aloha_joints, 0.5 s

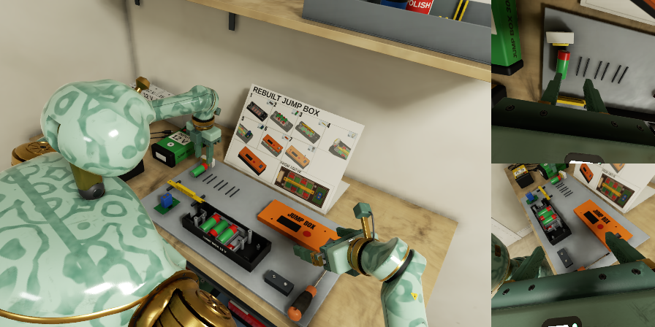R joints 45 73 -29 119 -84 70 -59, 453 -228 196, 24 77 -58, 95 -30 0, 110. L joints 79 43 -62 87 121 -130 -90, 553 283 99, -1 0 -100, 9 -100 0, 40. Torso joints 285. Base. Camera -56 -440 804, 59 52 -61, 69 -72 5
[1.386, 0.751, -1.078, 1.513, 2.118, -2.266, -1.565, 0.36, 0.793, 1.281, -0.505, 2.083, -1.470, 1.216, -1.038, 1.00, 0.285, 0.000, 0.000, 0.000]

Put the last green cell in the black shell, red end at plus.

[1.283, 0.732, -0.987, 1.404, 1.969, -2.212, -1.731, 0.36, 0.797, 1.280, -0.505, 2.083, -1.471, 1.219, -1.036, 1.00, 0.284, 0.000, 0.000, 0.000]
